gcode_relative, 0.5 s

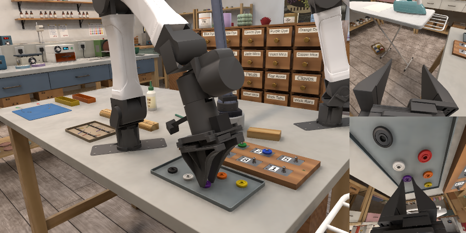R 313 -158 17, 34 17 -93, -47 88 0, 21. L 273 360 114, 82 -39 -41, -50 -85 -19, 75. Camera 783 -287 290, -95 15 -29, 17 98 -5

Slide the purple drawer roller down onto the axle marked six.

T1 G91 G1 X-15.9 Y5.4 Z46.8 A0.8 B-1.5 C0.8 S10.7
